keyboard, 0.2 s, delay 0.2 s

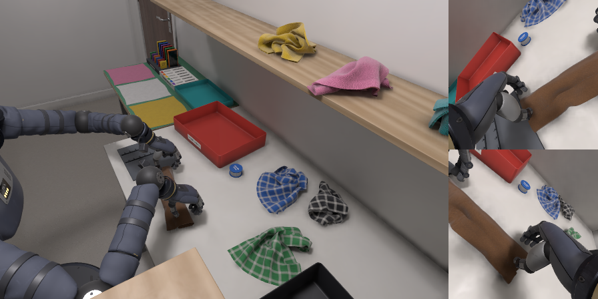R -120 746 620, -5 100 -3, 83 6 56, 39, tips 15 20 124, 21 74 125, 4 74 125, -12 74 122, -28 77 110. L -209 746 833, -5 100 -2, -93 -6 -37, 40, tips 15 -20 125, 24 -74 126, 6 -74 125, -9 -40 66, -21 -39 59. Base. Camera 1588, 1 62 78, 100 -1 0

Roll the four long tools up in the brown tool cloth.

R> f6 w1 L> f5 s1 x1
